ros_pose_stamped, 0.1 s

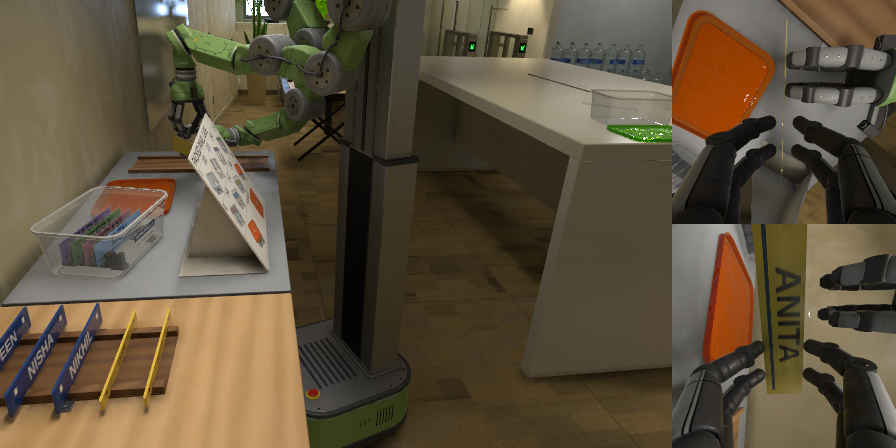R 380 -330 975, 97 25 -1, 1 0 100, 42, tips 18 -28 147, 18 30 147, -18 30 147, -18 -31 147. L 378 -260 1034, 0 0 -100, -96 -26 0, 17, tips 19 17 147, 18 -17 147, -18 -16 147, -18 17 147. Base. Camera 694 1243 1410, -44 -80 -41, -88 47 3
right_pose: {position: {x: 0.3802, y: -0.3296, z: 0.9753}, orientation: {x: 0.433, y: 0.561, z: 0.559, w: 0.430}}
right_gripper: {position: 0.0422}
right_thumb: {thumb_x: 0.0185, thumb_y: -0.0282, thumb_z: 0.1469}
right_index: {index_x: 0.0184, index_y: 0.0301, index_z: 0.1469}
right_middle: {middle_x: -0.0184, middle_y: 0.0301, middle_z: 0.1467}
right_ring: {ring_x: -0.0184, ring_y: -0.0311, ring_z: 0.1469}
left_pose: {position: {x: 0.3776, y: -0.2599, z: 1.0338}, orientation: {x: -0.795, y: 0.607, z: 0.000, w: 0.003}}
left_gripper: {position: 0.0175}
left_thumb: {thumb_x: 0.0188, thumb_y: 0.0167, thumb_z: 0.1469}
left_index: {index_x: 0.0184, index_y: -0.0167, index_z: 0.1469}
left_middle: {middle_x: -0.0184, middle_y: -0.0164, middle_z: 0.1470}
left_ring: {ring_x: -0.0184, ring_y: 0.0166, ring_z: 0.1470}
base: {forward: 0.0000, left: 0.0000, turn_left: 0.000}

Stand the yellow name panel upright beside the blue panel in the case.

right_pose: {position: {x: 0.3799, y: -0.3295, z: 0.9755}, orientation: {x: 0.433, y: 0.561, z: 0.559, w: 0.430}}
right_gripper: {position: 0.0276}
right_thumb: {thumb_x: 0.0185, thumb_y: -0.0103, thumb_z: 0.1410}
right_index: {index_x: 0.0184, index_y: 0.0042, index_z: 0.1389}
right_middle: {middle_x: -0.0184, middle_y: 0.0052, middle_z: 0.1387}
right_ring: {ring_x: -0.0184, ring_y: -0.0052, ring_z: 0.1389}
left_pose: {position: {x: 0.3777, y: -0.2600, z: 1.0225}, orientation: {x: -0.792, y: 0.610, z: -0.002, w: -0.001}}
left_gripper: {position: 0.0156}
left_thumb: {thumb_x: 0.0188, thumb_y: 0.0158, thumb_z: 0.1469}
left_index: {index_x: 0.0184, index_y: -0.0166, index_z: 0.1468}
left_middle: {middle_x: -0.0184, middle_y: -0.0165, middle_z: 0.1470}
left_ring: {ring_x: -0.0184, ring_y: 0.0156, ring_z: 0.1470}
base: {forward: 0.0001, left: 0.0000, turn_left: 0.000}
